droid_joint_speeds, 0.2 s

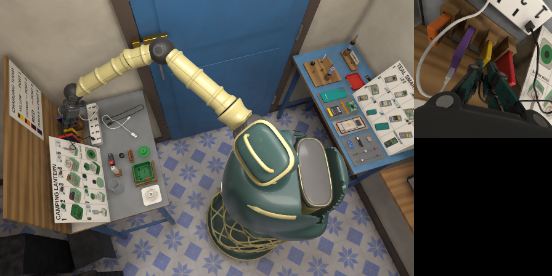R joints 118 39 38 72 136 37 157, 997 -376 988, 45 27 -85, -52 86 0, 12. Torso joints 635. Base. Camera 252 319 2322, 1 -41 -91, -100 1 -1

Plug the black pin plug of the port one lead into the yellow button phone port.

[-0.05, 0.00, 0.00, 0.00, 0.00, -0.04, -0.01, 1.00, 0.000, 0.000, 0.000, 0.00]
